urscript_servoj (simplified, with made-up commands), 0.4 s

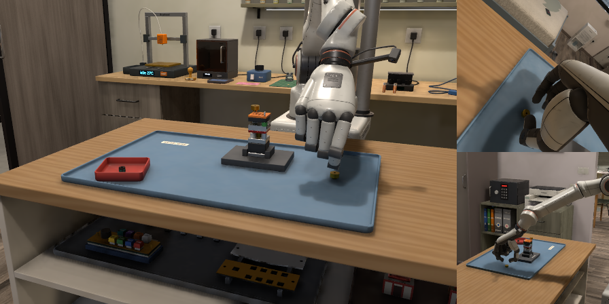R joints -18 22 98 -24 31 16, 695 205 35, -5 -1 -100, 99 11 -5, 14, tips 25 41 155, 25 92 157, 9 62 105, -14 57 94, -30 55 84. Torso joints 372. Base. Camera 1500 342 312, -87 -40 -30, -42 91 1
servoj([-0.3224, 0.3860, 1.7105, -0.4193, 0.5489, 0.2845])
rq_move(228)
set_thumb([0.025, 0.041, 0.155])
set_index([0.025, 0.092, 0.157])
set_middle([0.009, 0.062, 0.105])
set_ring([-0.014, 0.057, 0.094])
set_little([-0.030, 0.055, 0.084])
set_torso([0.372])
set_base([0.000, 0.000, 0.0000])

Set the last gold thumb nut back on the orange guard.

servoj([-0.3172, 0.3914, 1.7321, -0.4090, 0.5044, 0.2946])
rq_move(227)
set_middle([0.009, 0.062, 0.106])
set_base([0.000, 0.000, 0.0001])
